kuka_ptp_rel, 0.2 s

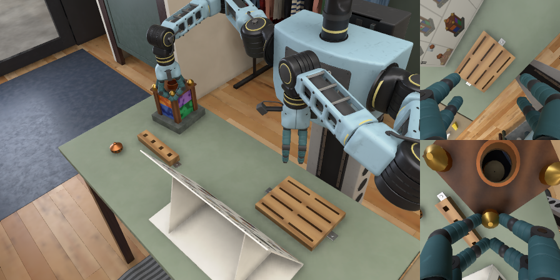R joints 76 120 -78 129 -84 85 39, 270 -462 166, 1 2 -100, -87 49 0, 18, tips 18 -17 131, 19 18 131, -19 6 127, -19 -6 127. L joints 98 29 -75 135 -71 98 -33, 252 51 251, 0 0 -100, -78 -63 0, 79, tips 19 48 131, 19 -48 131, -19 -48 131, -19 48 131. Torso joints 729. Base. Camera 802 453 895, -43 -60 -67, -75 65 -10

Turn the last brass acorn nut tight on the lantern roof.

R: PTP_REL {A1 -0.11, A2 -0.71, A3 -0.12, A4 -1.43, A5 -0.55, A6 -0.26, A7 25.06}
R: GRIP(3.7)
L: PTP_REL {A1 -0.11, A2 0.06, A3 -0.12, A4 0.09, A5 -0.18, A6 -0.08, A7 -0.02}
L: GRIP(79.7)
SET_torso({t1 0.9})
